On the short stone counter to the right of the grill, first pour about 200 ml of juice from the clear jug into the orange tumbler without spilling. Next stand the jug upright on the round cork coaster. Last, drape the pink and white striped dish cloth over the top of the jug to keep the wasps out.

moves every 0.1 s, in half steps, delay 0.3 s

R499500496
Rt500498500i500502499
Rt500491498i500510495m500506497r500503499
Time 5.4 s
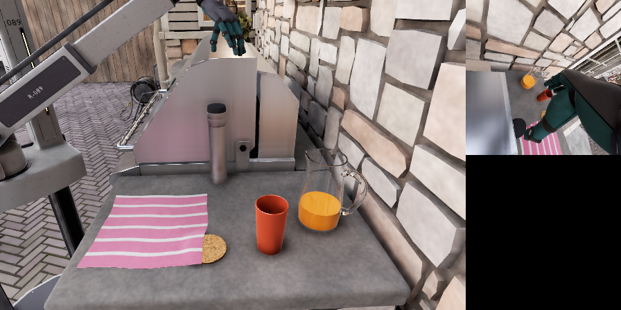C527 R492532478500600500574500433093t515490622i521603619m504605623r487605619l472601598e449496486

R501498496t500482493i500520488m500512493r500507496l499506496
Rt500477486i500523483m500519487r500523486l498513490
Rt499482486i500517484m500518485r500521485l497519482
Rt499490489i500509490m500512489r500516487l497517482
Rt500496494m500509492
Rr500504494
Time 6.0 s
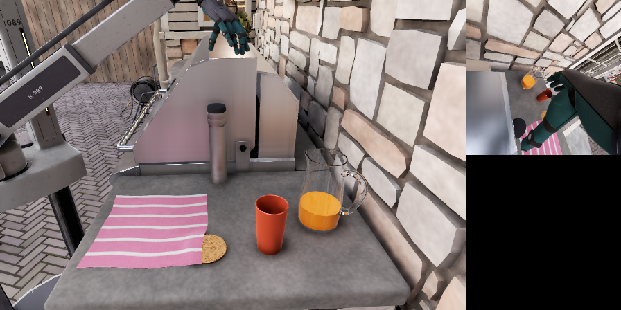C527 R492532478500600500574500433093t515473616i521621609m504616616r487614615l471607595e449496486

Rm500501499r500501499l501500500
R498498488502502500500t500503502i500496504m500495505r500494505l502496505
R495496474504506497500t500507505i500492507m500491508r500492507l503493509
R487500452505514495500t501509508i500489509m500490508r500494505l502493509
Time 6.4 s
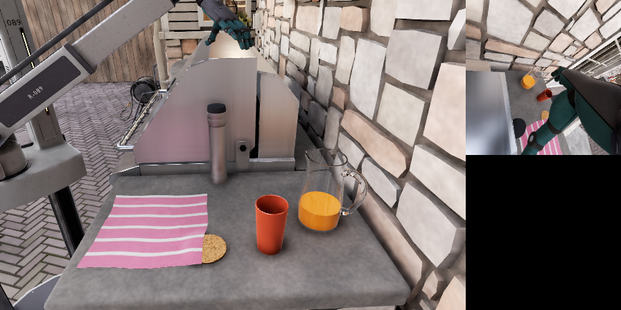C527 R492532478500600500574500433093t514463605i521630599m504631604r487630602l468624577e449496486

R479510433505522493500t501506505i500495504m500495504r500494504l501498503
R472528420505526493500t500503503i500495504m500497503r500496503l501498503
R466548417507528495500t500502502i500498502m500499501
R462564418507530497500t500504504i500499500
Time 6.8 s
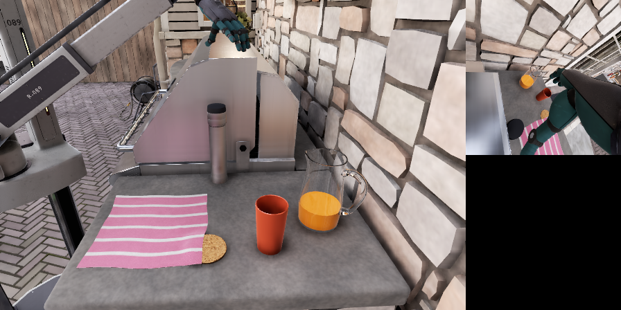C527 R491532473502600502571500429093t515469609i521623606m504623611r487624607l470618585e448496482

R461574424506528497500t500511507i500496502m500497501
R460578432504526499500t500501501i500500501m500500501
R459584437502526500500t500503501i500498502m500499501
R460586441502526500500t500509503i500495502m500497501
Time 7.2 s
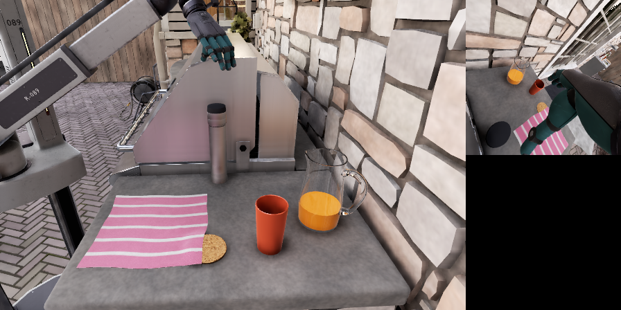C527 R484541457508600506555501416093t515473614i521619609m504620613r487620610l471615587e442505469

R459588445502524502500t500497498i500501499m500501499
R460590449503524504500i500502499
R460590451501524504500
R460592453500522502500
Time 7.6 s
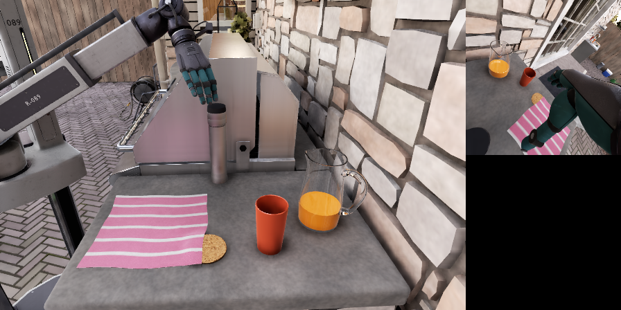C527 R476559444510599507538503407093t515479617i521616611m504619614r487620610l471615588e435521460

R459592455500520502500
R459592459501520504500
R459594459499522506500
R458594461499522506500
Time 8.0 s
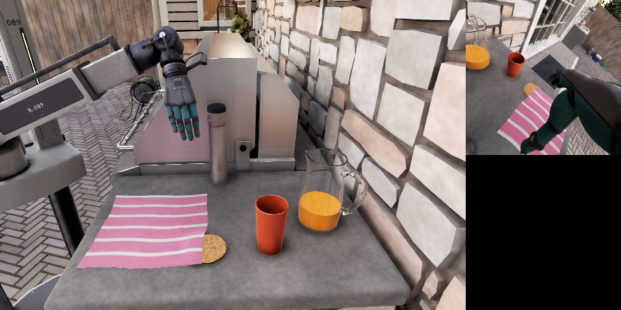C527 R467579434510599507521505402093t515475615i521618610m504620613r487620610l471615588e430538453

R458594463499520506500
R458594463499518506500
R459596465499518506500
R459594469497520507500
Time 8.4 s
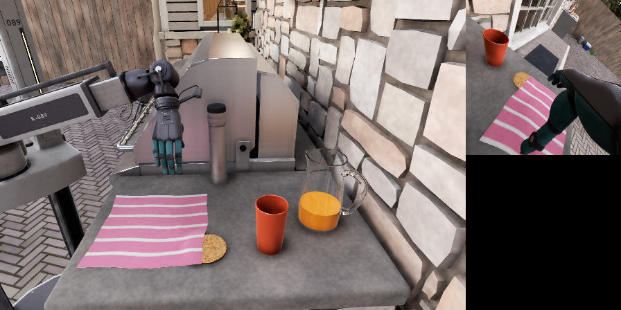C527 R459599425508600505506505400093t515474615i521618610m504620613r487620610l471615588e425555448

R460594471497520507500
R464584474497518505500
R471574477497514505500
R480558483499510504500
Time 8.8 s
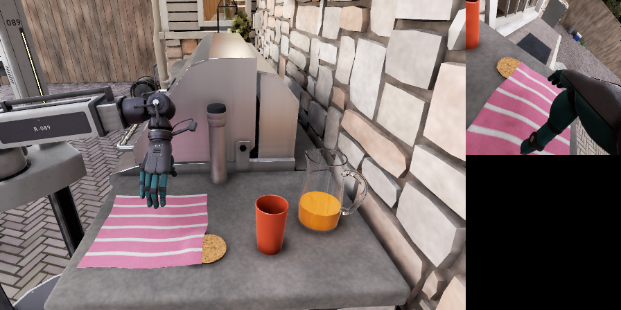C527 R450620419504600504492504400093t515474615i521618610m504620613r487620610l471615588e421572444

R486544489499508504500
R490526492
hold
R500502498
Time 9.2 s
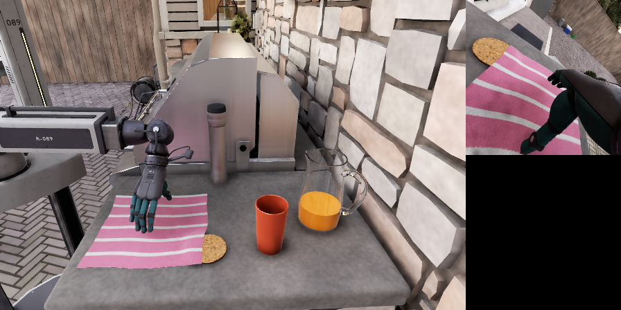C527 R443636414501600501481502402093t515474615i521618610m504620613r487620610l471615588e419585441

hold
hold
hold
hold
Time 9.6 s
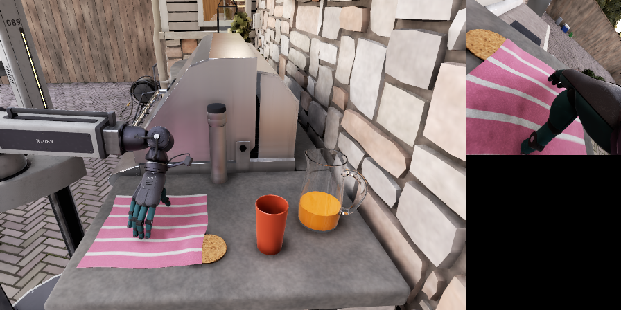C527 R442639414500600501479501402093t515474615i521618610m504620613r487620610l471615588e419588441

R501498494
hold
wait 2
R500502498
R500504498
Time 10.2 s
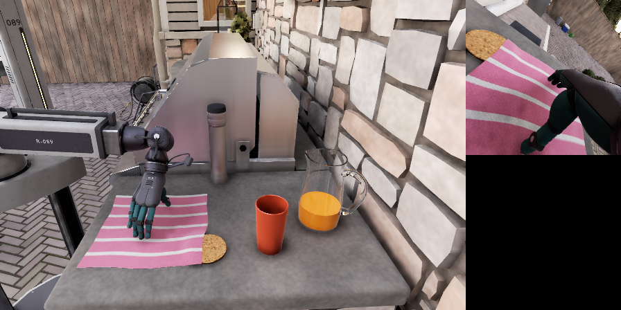C527 R442639413500600501479501402093t515474615i521618610m504620613r487620610l471615588e419588440

R500508498
R500510498
R502510498
R501510496
R499508496
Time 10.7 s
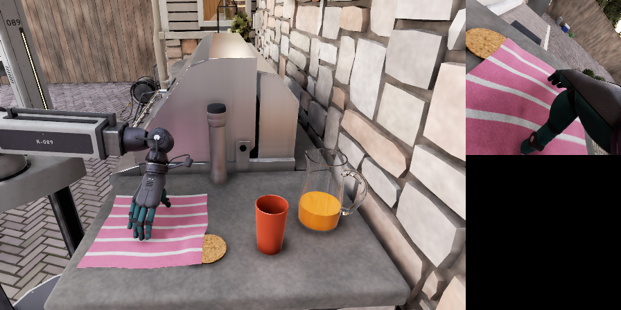C527 R442640413500600501479501402093t515474615i521618610m504620613r487620610l471615588e419588441

R500508498
R500510498
R500510498
R499510496
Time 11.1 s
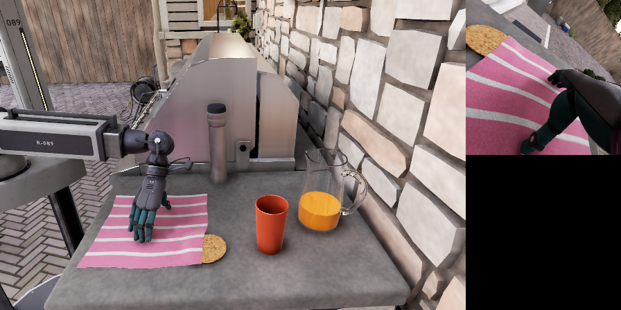C527 R442642413500600501479501402093t515474615i521618610m504620613r487620610l471615588e419590440

R502500498
Rm500499501
Rt499500500
hold
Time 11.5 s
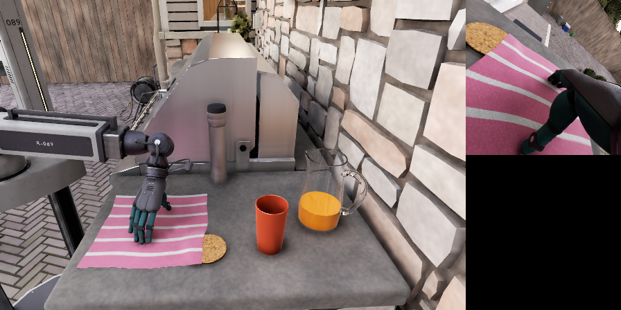C527 R442643413501600502479502402093t515474614i521618610m504621613r487620610l471615588e419591440

hold
Rt500501500
R498500502
R495502515
R493502528
R491502538
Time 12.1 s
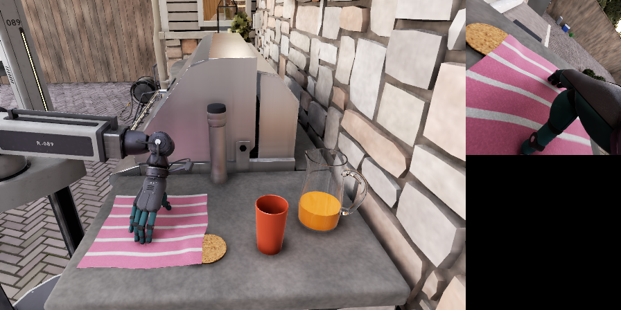C527 R442643414500600501479501402093t514474614i521618610m504620614r487620610l471615588e419591440

R490502545t502500500
R489502547
R489502547t502499500m500499500
R491504547
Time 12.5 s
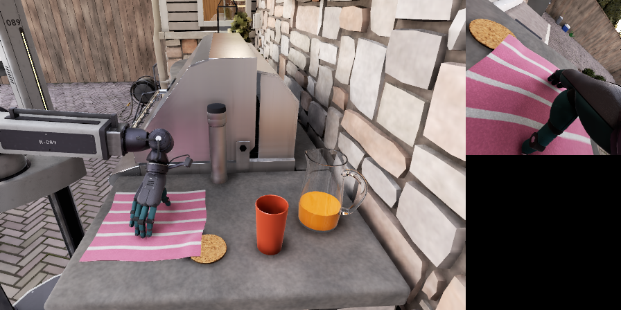C527 R441643420501600501479501402093t514475615i521618610m504620614r487620610l471615588e418591445

R491502547
R491502549
R490502545m500501500
R491502536t499501500
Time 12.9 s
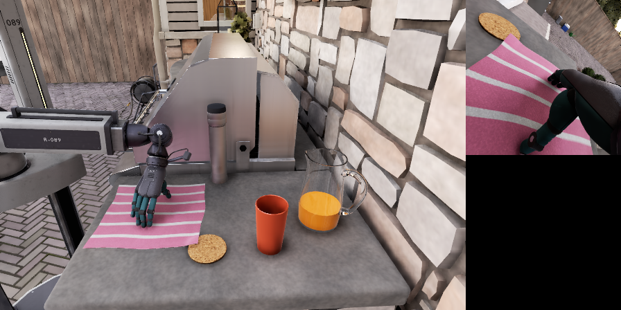C527 R439643431501600501479501402093t516474614i521618610m504620613r487620610l471615588e416591453

R495502525
R498502511m500499500
Rm500499500
Rt499499500
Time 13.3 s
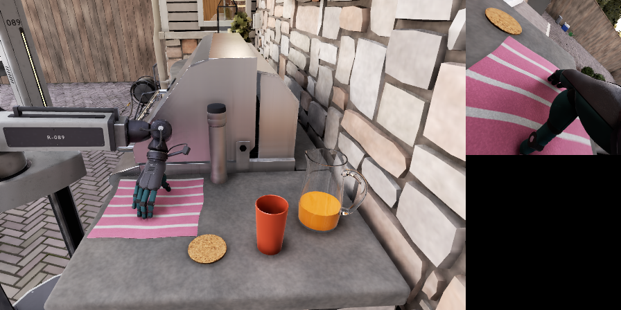C527 R436643440501600501479501402093t516474614i521618610m504621613r487620610l471615588e414591461

hold
R504494497500500498500t499497498i500502498m500501499r500502498l500502498
R509482496499502496500t499498497m500502498
R521468494505500493500r500502499
R537458493512494488500t502499498m500501499
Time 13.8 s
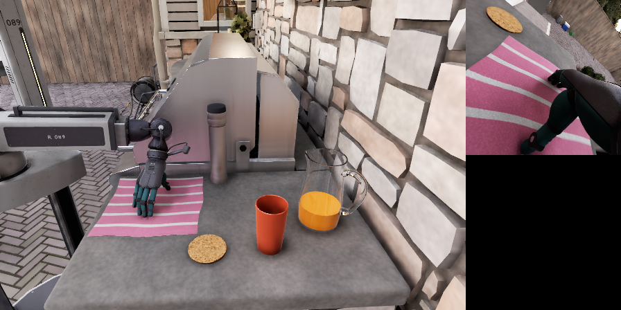C527 R436643441501600501479502402093t515474615i521618610m504620613r487620610l471615588e414591462

R553450492519488484500
R567444489523484481500
R576440483524482479500
R583438476522482477500t506497498
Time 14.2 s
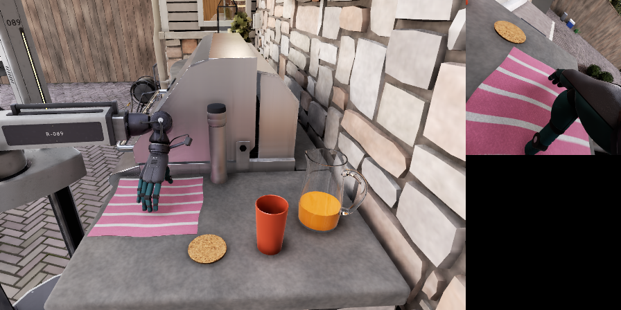C527 R442636440507599507482509402093t509475614i521620608m504622611r487623608l471617586e415585460

R584438470520482478500
R583438466518482476500t502500500
R584438461516482477500
R582440460514482477500
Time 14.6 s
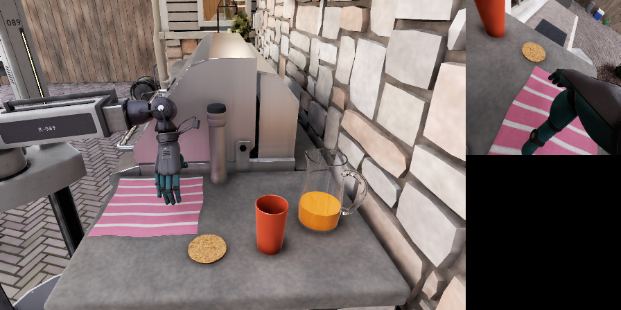C527 R459623438519595525497526404093t514472612i521620608m504622611r487623608l471617586e421573451

R583440457512480475500
R583442455511480473500
R580446452509482474500
R582448450507482474500
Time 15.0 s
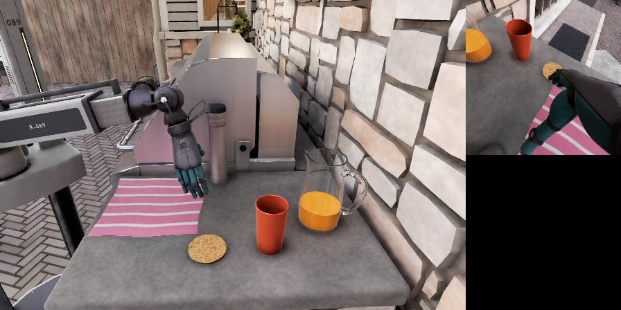C527 R477610431529587539515536408093t515472613i521620608m504622611r487623608l471617586e430563439

R583450447505480473500
R585456447504480471500
R587464444504478471500
R587474444502478469500
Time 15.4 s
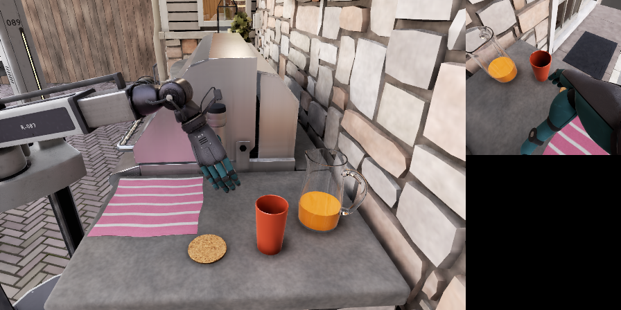C527 R495598422537579549534537414093t515472613i521620608m504622611r487623608l471617586e438556425

R587486446500478467500
R586500449500480467500
R585514455498482468500
R588528463497482466500
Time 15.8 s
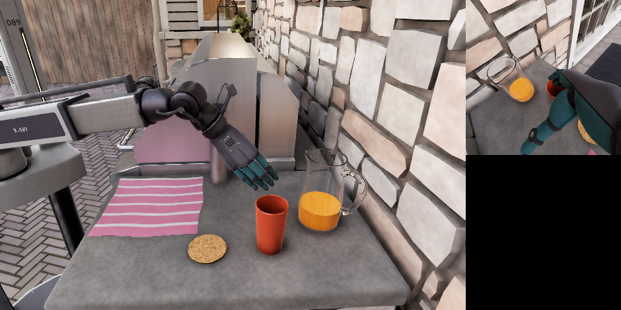C527 R514590411544569557555529422093t515472613i521620608m504622611r487623608l471617586e449555410

R586538473496484468500
R579540489495488473500
R566534506495492476500
R548524515497494484500
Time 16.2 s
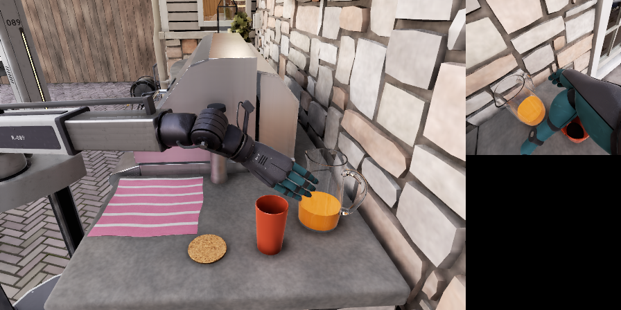C527 R533593404550559563571513431093t515472613i521620608m504622611r487623608l471617586e461564398

R527514515498496492500
R511506506499498496500
hold
hold
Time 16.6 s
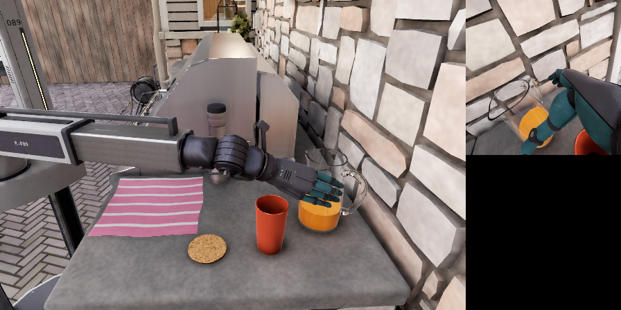C527 R546599405554554565577501436093t515472613i521620608m504622611r487623608l471617586e471576395

hold
R507508507
R516516517
R523526526
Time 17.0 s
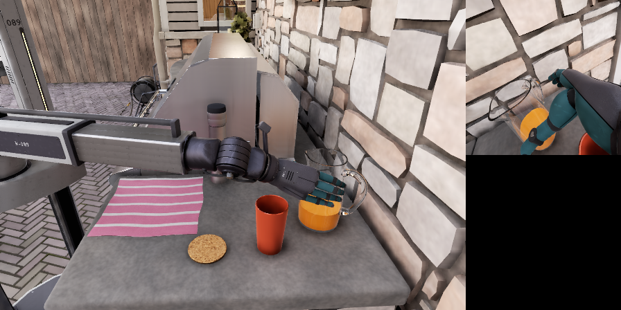C527 R546599406554554565577500436093t515472613i521620608m504622611r487623608l471617586e473577396

R529530533
R529532533
R526528528
R521524522
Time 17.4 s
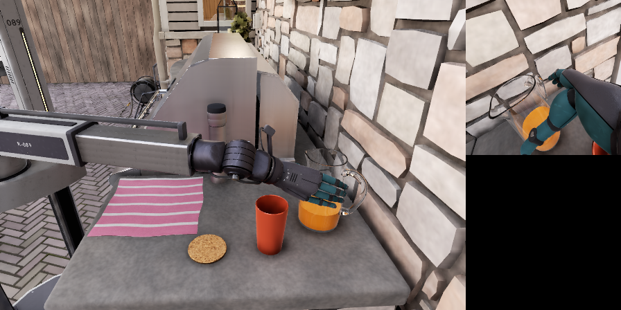C527 R550604410554554565577500436093t515472613i521620608m504622611r487623608l471617586e475580399

R516520519
R513516516
R511514514
R505508507500498500500
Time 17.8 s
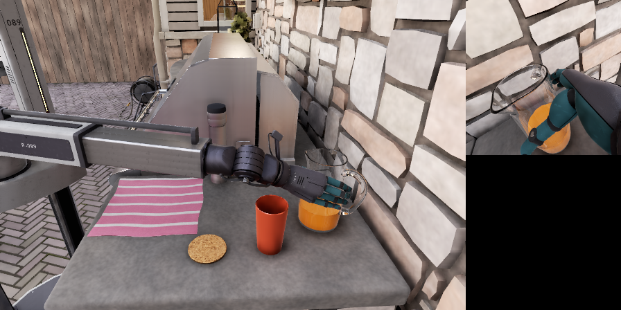C527 R556609416554554565577500436093t515472613i521620608m504622611r487623608l471617586e481585404

R502502502
hold
Ri500499501m500499501r500497502l501498502
R500500498i500496503m500496503r500494504l501495505
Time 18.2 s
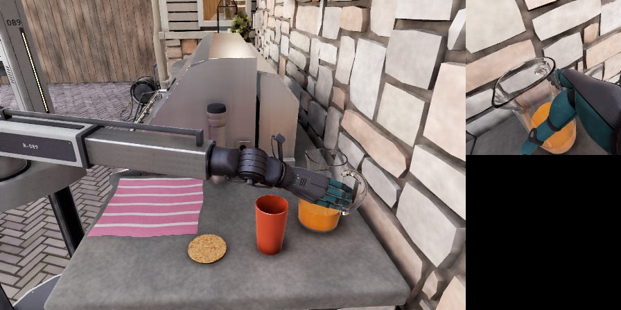C527 R557612419553554565578500437093t515472613i521620608m504622611r487623608l471617586e483588407

Rm500496503
Ri500496503m500496503r500495504l500496504
Ri500496503m500496503r500496503l500495504
Ri500496503m500496503r500495503
Ri500496503m500496503r500494503l500495503
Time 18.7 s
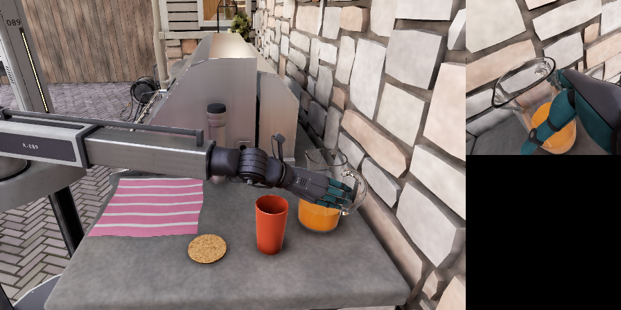C527 R558612419553554566578500437093t515471612i521617610m504619614r487618612l471613590e483588407

Ri500496503m500496503r500495503l500495504
Ri500495503m500496503l500495504
Ri500495503m500495503r500497502l500496503
Ri500497502m500495503r500495502l500496503
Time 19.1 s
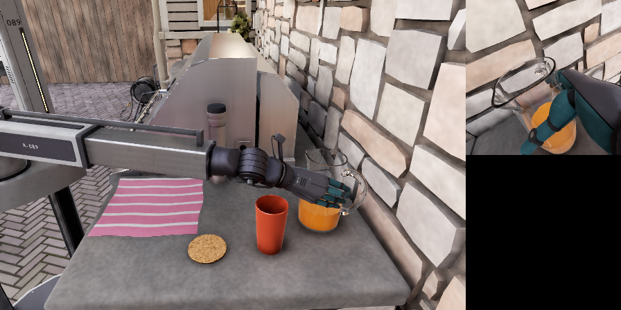C527 R558612419553554566578500437093t515472613i521613613m504615617r488612615l471608594e483588407

Ri500500499m500495503r500495502l500496502
Rm500495502r500496501
Rm500495501r500502499
Rt500507504i500496502m500497501r500497501
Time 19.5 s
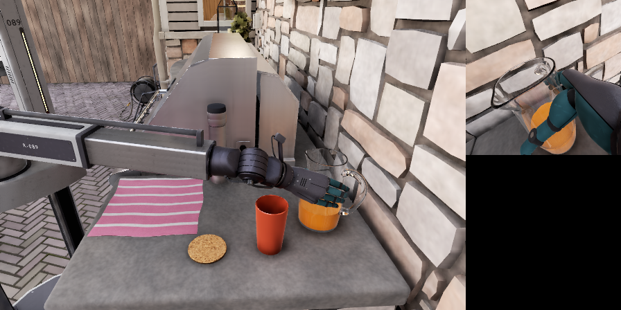C527 R558612419553554565578500437093t515472612i521609616m504609621r488607618l471602598e483588406

Rt501522510i500488504m500493501r500494502l500501500
Rt502538513i499479506m500487502r500491503
Rt504541509i499478504m500484501r500491502
Rt504535506i499477504m500479500r500491502
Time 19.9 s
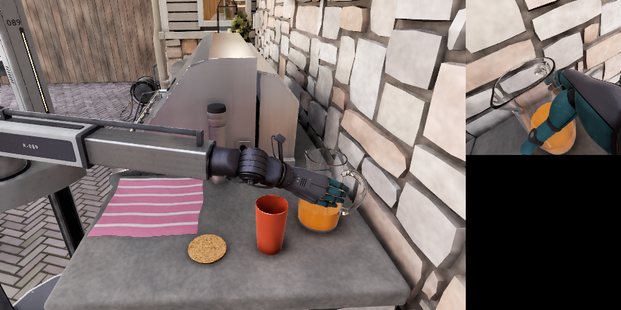C527 R558612419553554565578500437093t515473614i521609615m504606622r488606618l471599599e483588406

Rt501541502i499471505m500476499l501497502
Rt499542499r500492502l501494503
Rt498543500m500478500
Rt499545500i499475504m501481500r500495501
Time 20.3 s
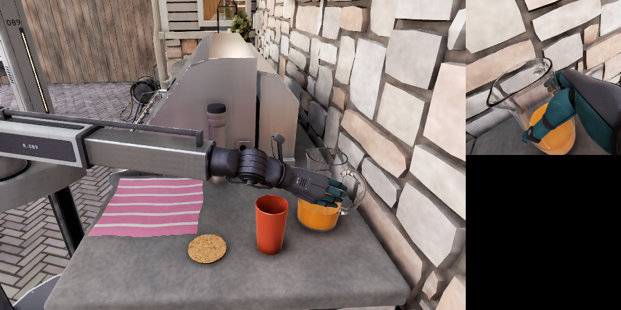C527 R558612419554553565578499437093t517487622i521603618m504603623r488602620l471600599e483588407

R500500500
R502490498
R501478494
R499464484499500496500t499543500i500472504
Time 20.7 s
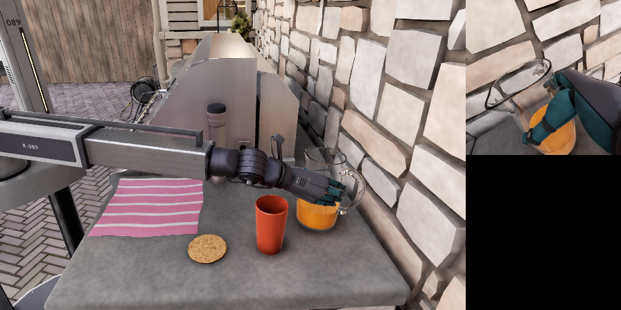C527 R557612419554553565577499437093t516485621i521601620m504600623r488600620l472594602e483588407

R494452469494500489500
R489450455489500484500t504543500r502493501
R486450448486502478500
R485460446483500475500
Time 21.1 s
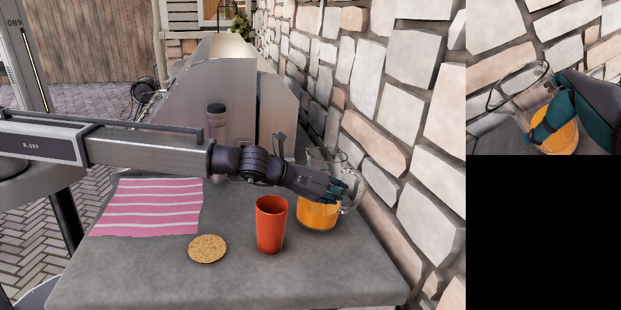C527 R558609418554553566578499437093t512486621i521603619m503600623r487601620l472594602e483586406

R486468448481500475500t506542500m501480500r501492502
R486478448481500475500
R484480450481500475500
R483482452481500475500
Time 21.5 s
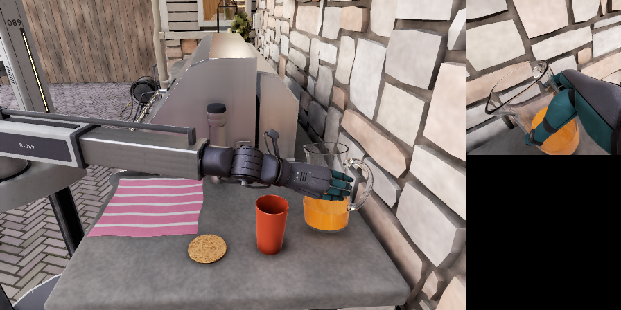C527 R556601408561551560576482438093t512485621i521601620m503600623r487600620l472594602e479584399

R483484454481500475500
R481486457481500475500t501542500i500475503m502481500r501495501
R482484459481500475500
R481484463481500473500
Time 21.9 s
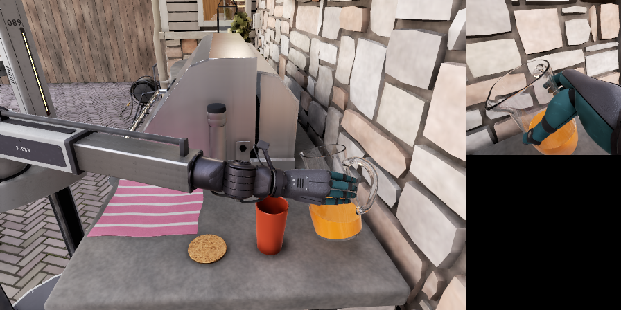C527 R554598397570547554571460442093t516485621i520601620m502599623r487599621l472594602e475588391

R481486463481500473500
R479490465481500475500t498542500
R479490467481500475500
R477492468481500473500t496541500m503481500
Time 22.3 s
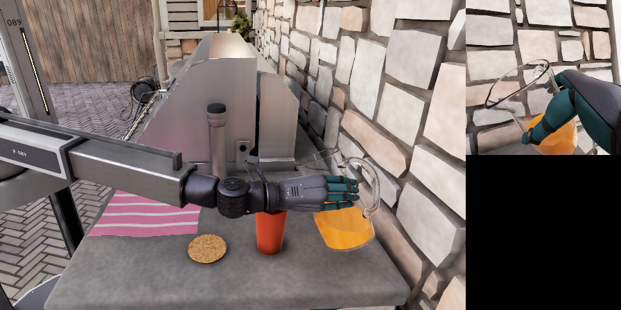C527 R552596388578542547563441449093t517485621i520600620m502599623r487599621l472594602e472593384

R477494468481500473500
R476496470481500473500
R474500472481500475500t494541500r502495501
R477504476484500481500
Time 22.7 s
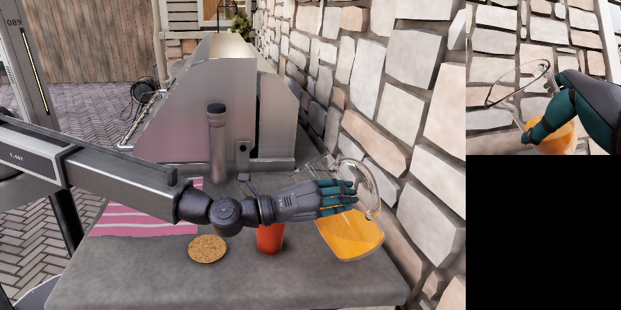C527 R548596381584534542551426457093t517485621i520600620m502599623r487598621l472594602e469599378

R483502485489500486500
R488496492t493541500i501477503
R493494497
R496492499497500496500t492540500
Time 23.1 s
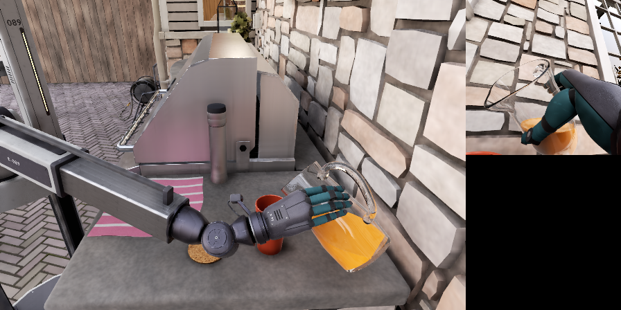C527 R544597375589525538539414467093t517484621i520600620m503599623r487598621l472594602e467606372

hold
R496492499497500494500
hold
hold
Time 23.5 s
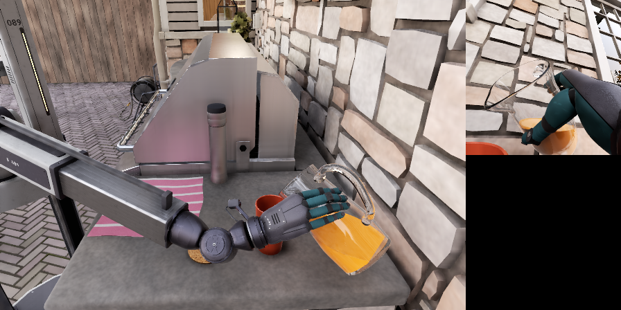C527 R543598374589524538537413468093t516484621i520600620m503599623r488598621l472594602e466608371

hold
hold
R494492501495500497500
R493490503t492540500i501478503m503480500
